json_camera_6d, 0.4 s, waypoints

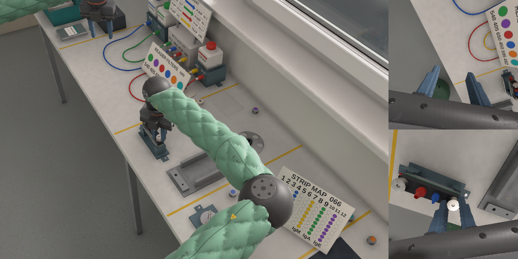R -119 23 1307, -4 67 74, 92 31 -23, 21. L -325 -336 1360, -4 67 74, 100 8 -1, 50. Camera 1072, 4 -67 -74
{"right": {"position": [-0.119, 0.023, 1.307], "rotation": [0.383, -0.677, 0.629, 0.923, 0.308, -0.231], "gripper": 0.021}, "left": {"position": [-0.325, -0.336, 1.360], "rotation": [0.066, -0.735, 0.675, 0.997, 0.077, -0.014], "gripper": 0.050}}

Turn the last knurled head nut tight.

{"right": {"position": [-0.119, 0.024, 1.307], "rotation": [0.966, -0.164, 0.202, 0.257, 0.724, -0.641], "gripper": 0.000}, "left": {"position": [-0.325, -0.336, 1.360], "rotation": [0.066, -0.736, 0.674, 0.997, 0.077, -0.014], "gripper": 0.050}}
